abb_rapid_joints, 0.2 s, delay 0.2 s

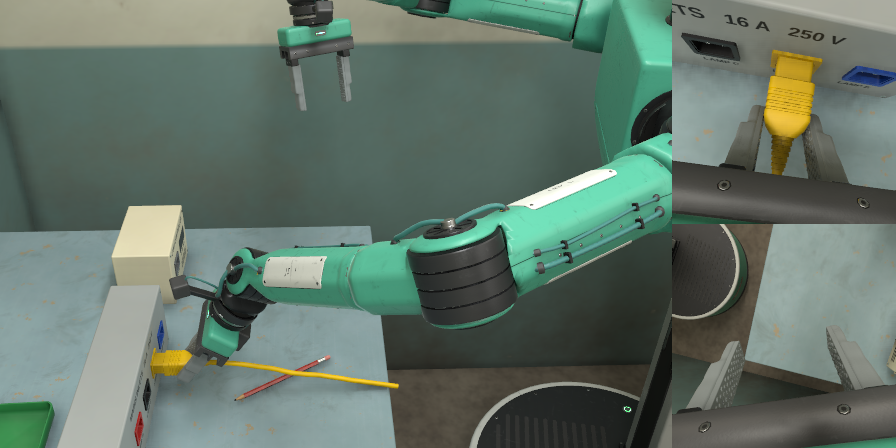R joints 94 12 -71 75 104 -101 -57, 606 44 1157, -17 24 -96, 82 58 0, 70. L joints 92 47 -121 84 57 -42 72, 756 381 855, 56 11 -82, 20 -98 1, 33. Torso joints 645. Camera 380 1184 1709, 15 -81 -57, -98 -18 0
T_ROB_R: MoveAbsJ [93.6,11.6,-71.5,75.3,103.6,-100.8,-57.4], vmax, fine, tool0;
T_ROB_R: g_MoveTo 69.9;
T_ROB_L: MoveAbsJ [92.2,46.5,-120.5,83.6,57.1,-42.5,71.5], vmax, fine, tool0;
T_ROB_L: g_MoveTo 32.9;
Set_torso [644.6];

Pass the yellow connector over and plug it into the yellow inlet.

T_ROB_R: MoveAbsJ [93.6,11.5,-71.5,74.9,103.5,-100.8,-57.7], vmax, fine, tool0;
T_ROB_L: MoveAbsJ [91.6,45.4,-120.1,81.0,58.5,-41.7,69.9], vmax, fine, tool0;
T_ROB_L: g_MoveTo 0.0;
